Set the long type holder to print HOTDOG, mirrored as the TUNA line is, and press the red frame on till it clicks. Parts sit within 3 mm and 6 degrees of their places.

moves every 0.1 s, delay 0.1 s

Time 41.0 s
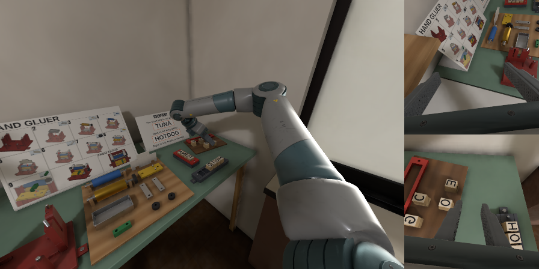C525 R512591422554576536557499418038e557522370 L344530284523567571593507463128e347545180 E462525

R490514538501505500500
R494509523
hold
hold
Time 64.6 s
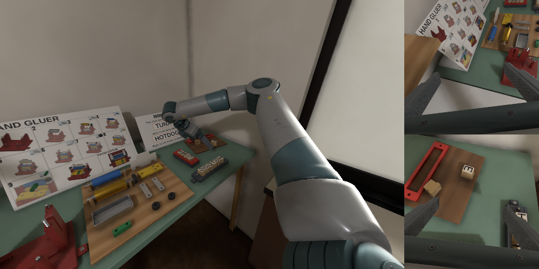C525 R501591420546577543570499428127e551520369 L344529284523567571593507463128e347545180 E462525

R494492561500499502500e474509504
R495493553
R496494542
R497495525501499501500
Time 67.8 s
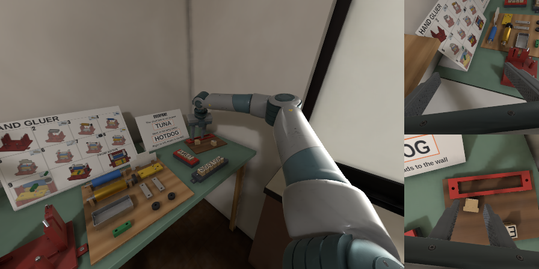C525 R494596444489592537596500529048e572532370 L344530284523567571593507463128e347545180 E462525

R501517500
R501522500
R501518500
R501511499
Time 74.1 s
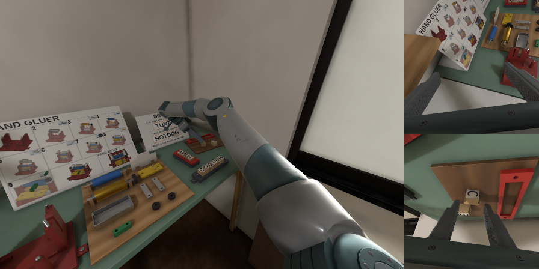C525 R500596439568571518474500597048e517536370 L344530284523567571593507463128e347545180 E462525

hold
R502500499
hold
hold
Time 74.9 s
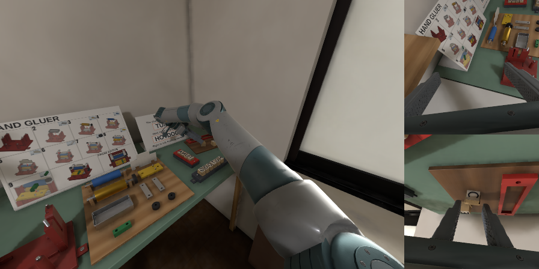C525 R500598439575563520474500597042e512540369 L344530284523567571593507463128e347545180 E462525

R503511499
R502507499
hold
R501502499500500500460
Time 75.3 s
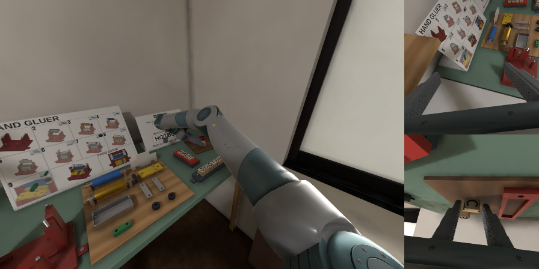C525 R501603439578559522473500596042e510543369 L344530284523567571593507463128e347545180 E462525

R501500499500500500460
R502500499500500500469
hold
R502499500
R501494500
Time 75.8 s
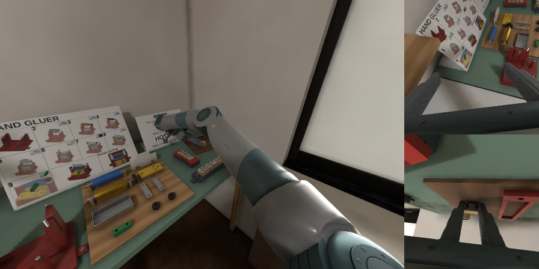C525 R501603439578558522473500596027e510543369 L344530284523567571593507463128e347545180 E462525

R501488499
R501480499
R502477499500500502500
R502482499499501507500
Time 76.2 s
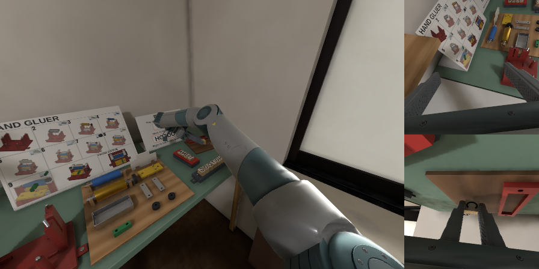C525 R501599439578559522473500596027e510542369 L344530284523567571593507463128e347545180 E462525

R501489499497501515500
R500495499494501524500
R499496500492501531500
R498497499490501536500
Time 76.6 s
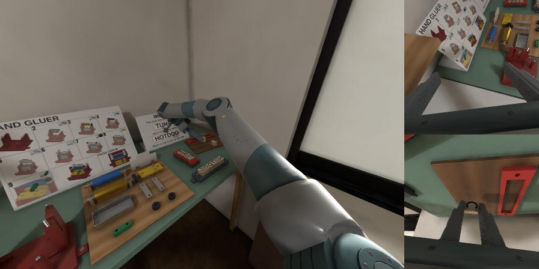C525 R501595439566573518474500597027e518535370 L344530284523567571593507463128e347545180 E462525

R497497499490501537500
R496498499491502538500
R495500499491502538500
R495501499491501538500
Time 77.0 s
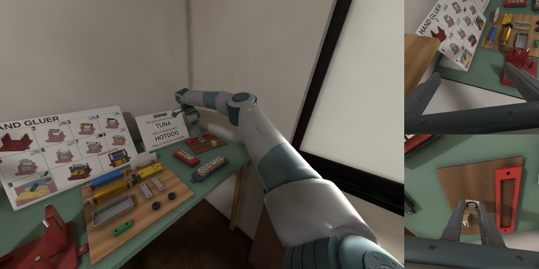C525 R499595439527596507476500597027e537532373 L344530284523567571593507463128e347545180 E462525

R495502499491501538500e553515503
R495503499491501537500
R495503499491501537500
R496505499492501536500
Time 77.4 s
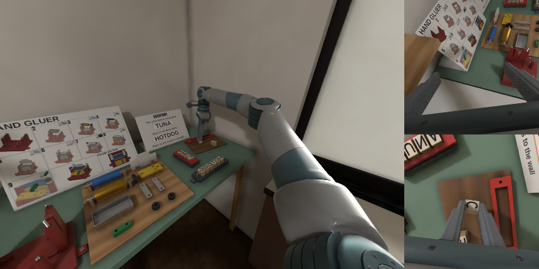C525 R497596439483598496477500597027e557536374 L344530284523567571593507463128e347545180 E462525

R497504500493502533500
R498503500494501526500
R499502499496501519500
R499501499498501511500
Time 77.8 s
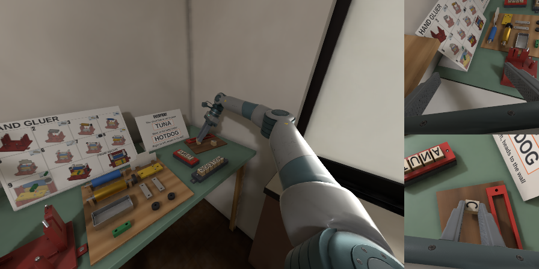C525 R495597439448585488478500598027e572546373 L344529284523567571593507463128e347545180 E462525

hold
hold
hold
hold
hold
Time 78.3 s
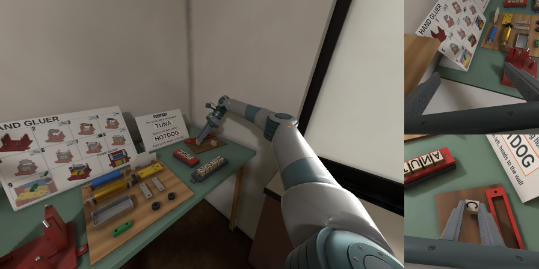C525 R495598439443581488479500598027e575550372 L344530284523567571593507463128e347545180 E462525

hold
R500499498500499500500
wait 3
R500503499
R500507499
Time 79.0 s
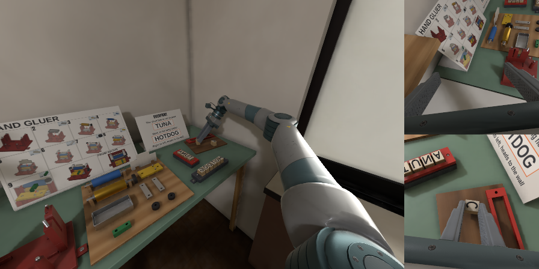C525 R495598439443581487478500598027e575550373 L344530284523567571593507463128e347545180 E462525

R500508499
R501506499
hold
hold
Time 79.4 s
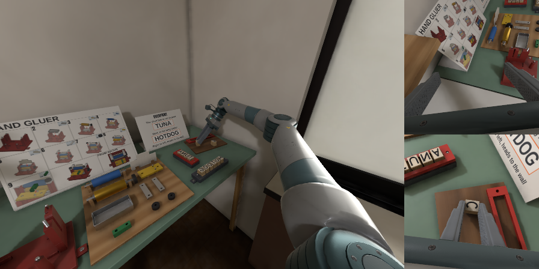C525 R495601439443581487478500598027e575551373 L344530284523567571593507463128e347545180 E462525

hold
R500499499500501500515
hold
hold
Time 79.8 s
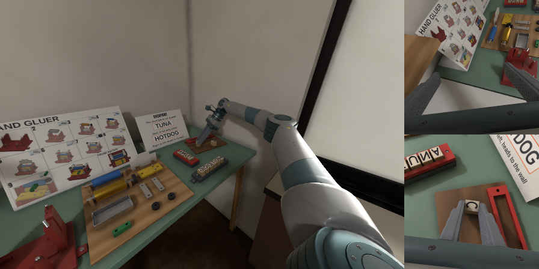C525 R495601439443581488479500598041e575551373 L344530284523567571593507463128e347545180 E462525

hold
R500498499
R500492499
R500484499
R500474499
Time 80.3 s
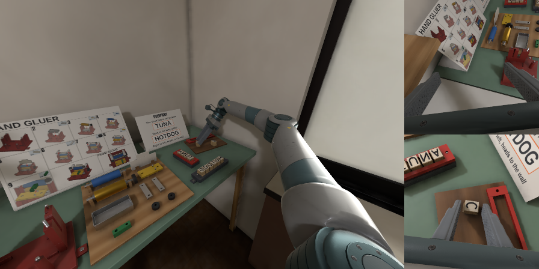C525 R495600439443581488479500598042e575551372 L344530284523567571593507463128e347545180 E462525

R500470499500501500514
R500476502500507501500
R500486505500514501500
R500494510500524501500
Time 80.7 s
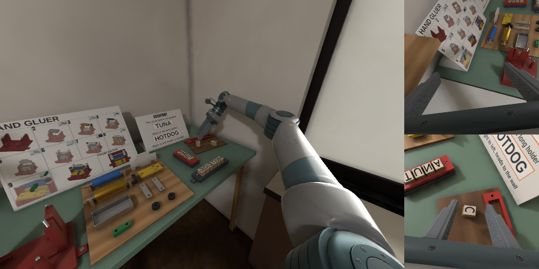C525 R495591439442581490484500599056e575547372 L344530284523567571593507463128e347545180 E462525

R499496512500532501500
R499496514501536502500e530494488
R499496514501538502500e524490489
R500497515501538502500
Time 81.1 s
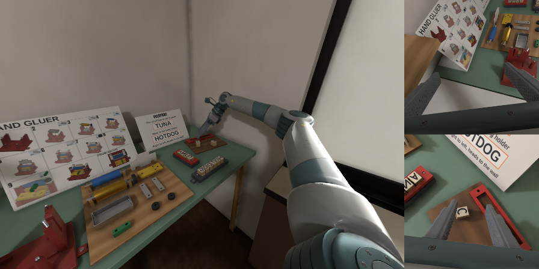C525 R494590444442580513521500598056e585546369 L344530284523567571593507463128e347545180 E462525

R500498514501538502500
R502498514501538502500
R502498514501538502500
R503498514501538502500
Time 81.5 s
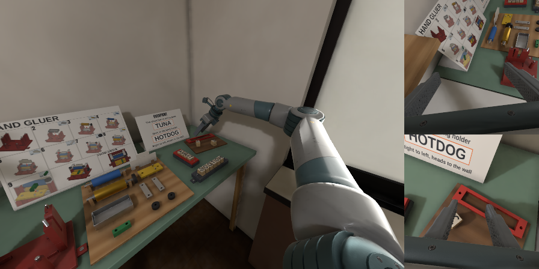C525 R495590449453579539563499578056e590542366 L344529284523567571593507463128e347545180 E462525

R503499513501538502500
R504500512501539501500
R504501512502539501500
R505501511502539501500e461485510
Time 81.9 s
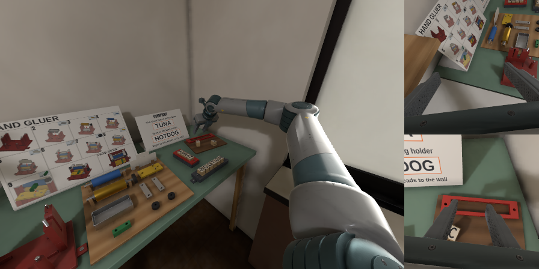C525 R496590454474578557591500542056e585538367 L344529284523567571593507463128e347545180 E462525

R506502510502538501500
R506501510502538500500
R506502509502538500500
R505503508502539499500
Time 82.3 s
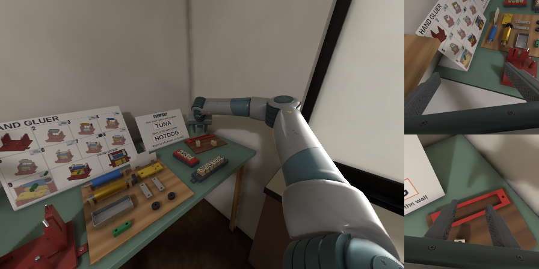C525 R497591458502577564600500497056e572534370 L344529284523567571593507463128e347545180 E462525

R506504506501539499500
R506504505501538499500
R506505505502538499500e429507503
R505505504502536499500
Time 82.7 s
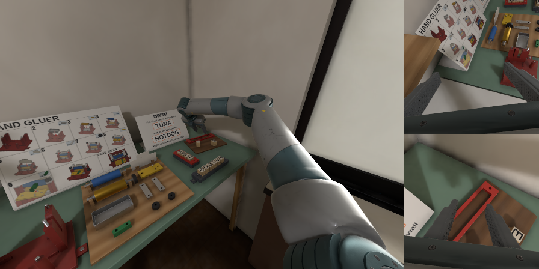C525 R499593461531576557588500452056e551533373 L344529284523567571593507463128e347545180 E462525

R504504503502534499500
R503504502501530499500
R502504501501525499500
R502503500501518499500
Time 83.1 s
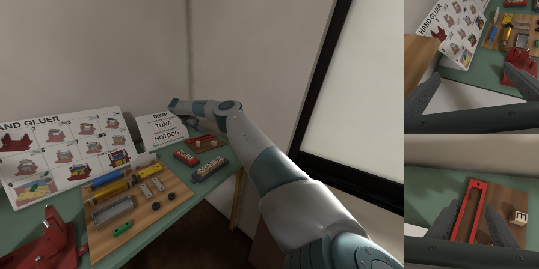C525 R500595462552575541562500422056e527538373 L344530284523567571593507463128e347545180 E462525

hold
hold
hold
hold
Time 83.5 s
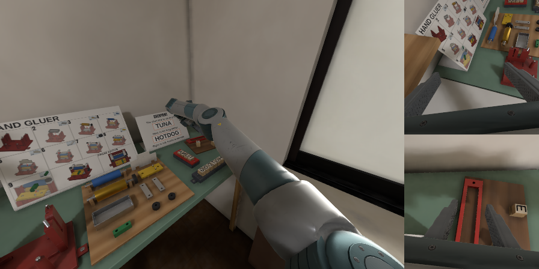C525 R501596463557574535552500415056e513544370 L344530284523567571593507463128e347545180 E462525

hold
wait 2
R503499499
hold
hold
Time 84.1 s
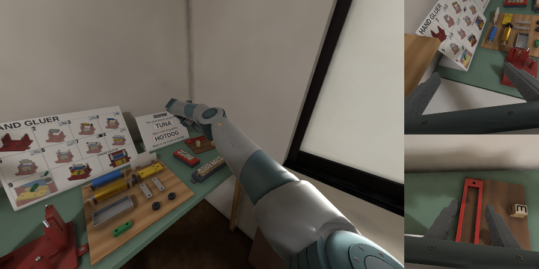C525 R501596463557574535552500415056e513544370 L344530284523567571593507463128e347545180 E462525

hold
R501508498
R501516498500500501500
R502521498
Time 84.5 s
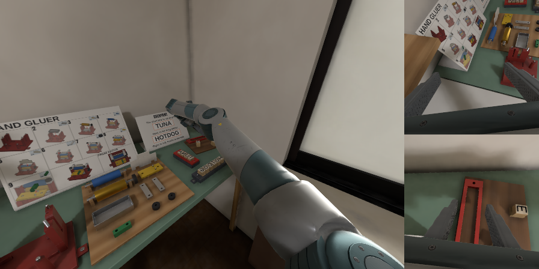C525 R501597463557574535552500415056e514545370 L344530284523567571593507463128e347545180 E462525

R502519498
R502514498
R501509498
R501505499
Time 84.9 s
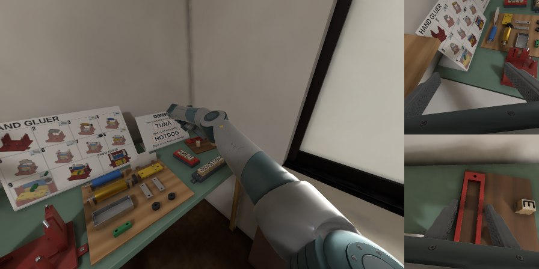C525 R501603462557574535552500415056e515547371 L344530284523567571593507463128e347545180 E462525

R501502499500500500460
R502500499500500500460
R502499498500500500490
R502499498500500500490
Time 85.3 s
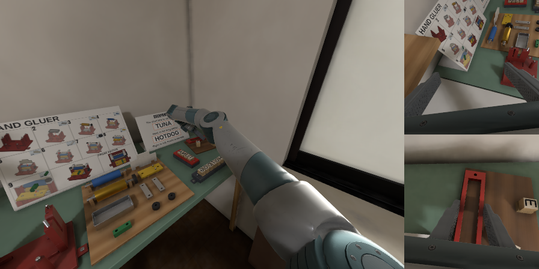C525 R501604463557574535552500415047e515548371 L344530284523567571593507463128e347545180 E462525

R502498499500500500490
R501493499
R501485499
R501476498
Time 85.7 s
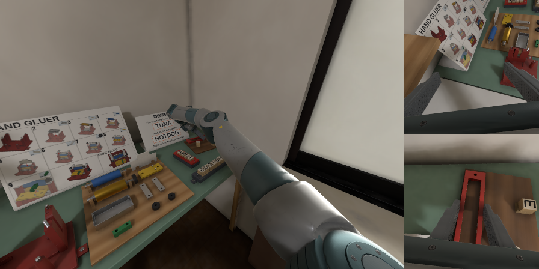C525 R501603463557574535552500415047e515548371 L344530284523567571593507463128e347545180 E462525

R502470497
R503472489
R505478479500499500500
R508481467500497500500
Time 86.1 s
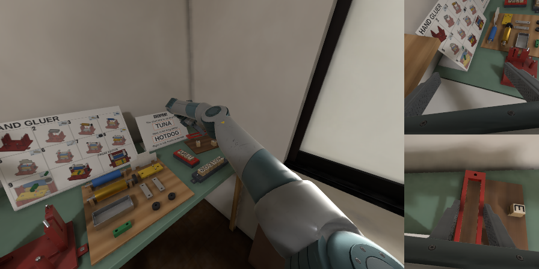C525 R501594461557574535553500415047e516543371 L344530284523567571593507463128e347545180 E462525

R509481459
R510480452499496501500
R510481447499496500500
R510484443499496500500
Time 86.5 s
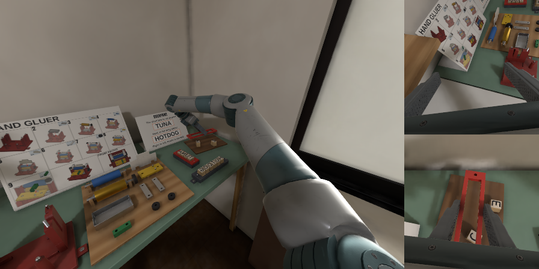C525 R503588447555574539557501418047e534532372 L344530284523567571593507463128e347545180 E462525

R511487441499496500500e538482495
R511491440499496500500e532483494
R511495440498496500500e528478491
R511500440498496500500e524483492
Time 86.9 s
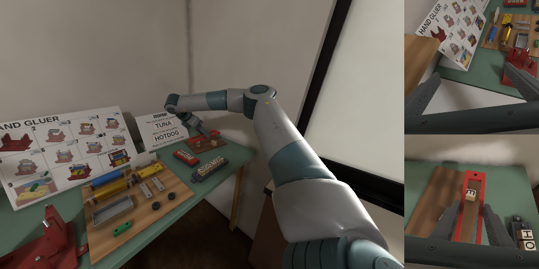C525 R507583427552574542562501421047e550525371 L344530284523567571593507463128e347545180 E462525

R511504439498496500500e522488493
R511509440499496500500e518493495
R510513441499496500500e512488493
R510516444499497500500e507489494
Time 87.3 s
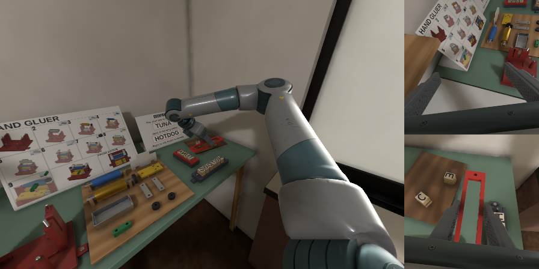C525 R510585406550574545566501425047e559520368 L344530284523567571593507463128e347545180 E462525

R510518447499497500500e504494497
R508517456499498500500e501500500
R506515467498498500500e499502501
R504514479
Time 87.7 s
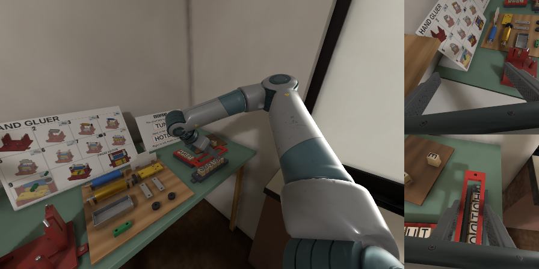C525 R513591389548574547569501428047e562517367 L344530284523567571593507463128e347545181 E462525

R502514489
R502512495
R501507499
hold
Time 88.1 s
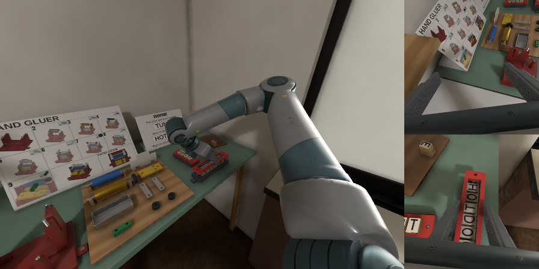C525 R514595386548575546570500428047e562518367 L344529284523567571593507463128e347545181 E462525

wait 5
R500499500
hold
hold
hold
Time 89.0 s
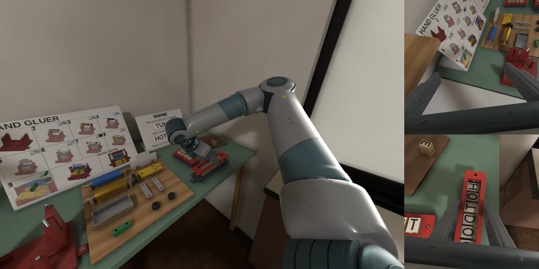C525 R514596386548575546570500428047e561519368 L344529284523567571593507463128e347545181 E462525

R502501500
R502502500500499500500
R502505500
R501507500
R501508500
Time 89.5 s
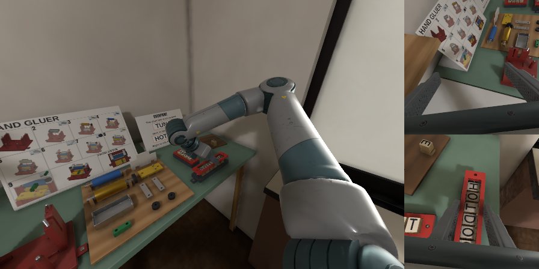C525 R514596386548575547570500429047e561519368 L344529284523567571593507463128e347545181 E462525

R501509500
R501509500
R501509500
R501506499
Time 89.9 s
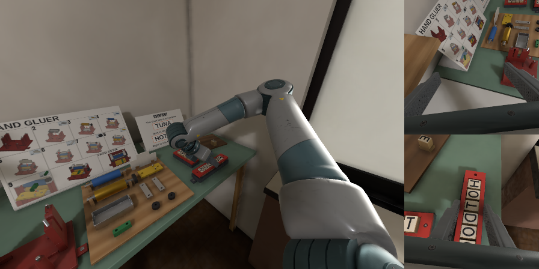C525 R514600386548575547570500429047e561521369 L344529284523567571593507463128e347545180 E462525

R501503499
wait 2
R501503500
R501506500
R501509500
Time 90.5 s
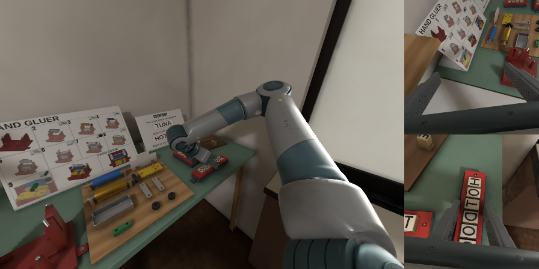C525 R514601386548574547570500429047e560522369 L344529284523567571593507463128e347545181 E462525

R501512500
R501514500
R501515500
hold
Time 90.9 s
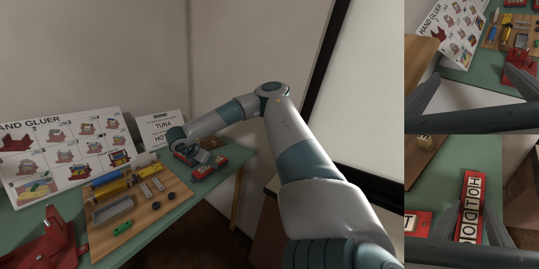C525 R513602387548573548570500429047e559523370 L344530284523567571593507463128e347545181 E462525

hold
hold
R502510500
R502505500
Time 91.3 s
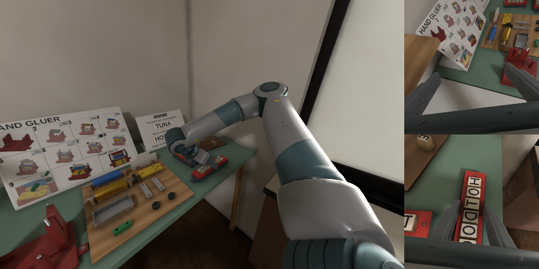C525 R513602387549572549570500429047e558523371 L343530285523567571593507463128e347545182 E462525

R502501500
R501498500
R501497500
hold
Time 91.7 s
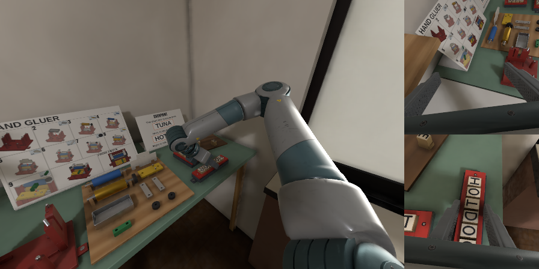C525 R514602386548574547570500429047e560522369 L344529284523567571593507463128e347545181 E462525

hold
hold
R501497500500500500519
hold
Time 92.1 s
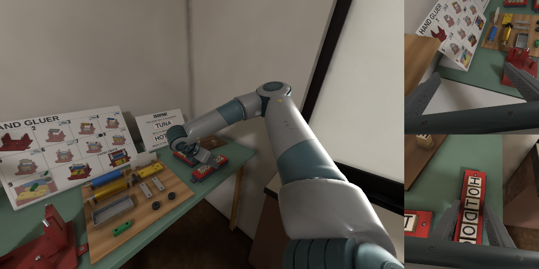C525 R514602386548574547570500429047e561522369 L344529284523567571593507463128e347545180 E462525

hold
hold
R501496500e499495499
R501489500
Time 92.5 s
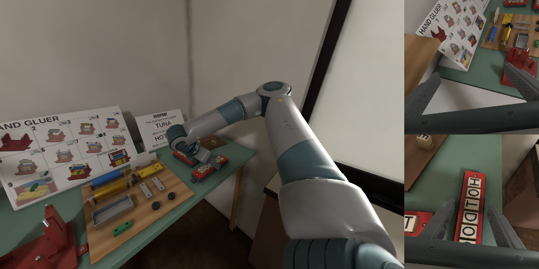C525 R514601386548574547570500429066e561522369 L344529284523567571593507463128e347545180 E462525

R501480499500500500514
R501472499
R499469496500498501540
R497473491500496500540
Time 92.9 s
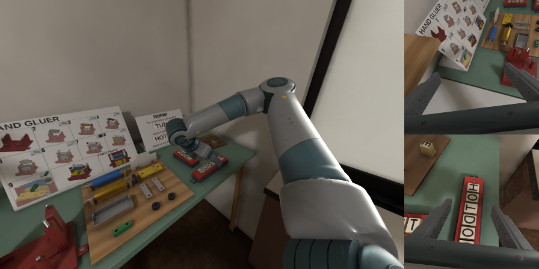C525 R514594386548574547570500429094e562519368 L344530284523567571593507463128e347545180 E462525

R495476483500492500519e500483492
R491474476500488500500e496472486
R489470471500486500500e496465482
R488468468500485500500e496466481
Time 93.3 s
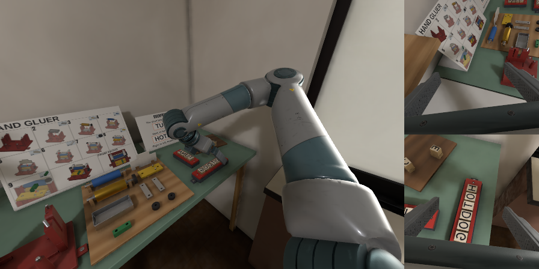C525 R511585380542575552577500437128e563513364 L344530284523567571593507463128e347545180 E462525

R489470470500486500500
R491475475500488500500e498478486
R494483484500492500500e498482488
R497491491e498488492
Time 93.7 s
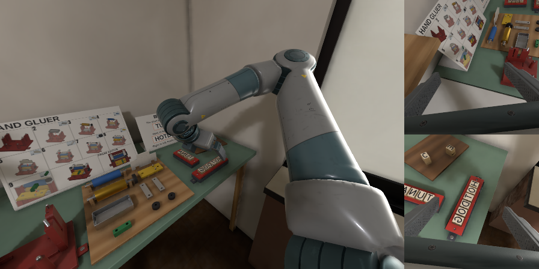C525 R507575370533574558587500450128e562502358 L344530284523567571593507463128e347545181 E462525

R500497497500498500500
R501499499
hold
hold
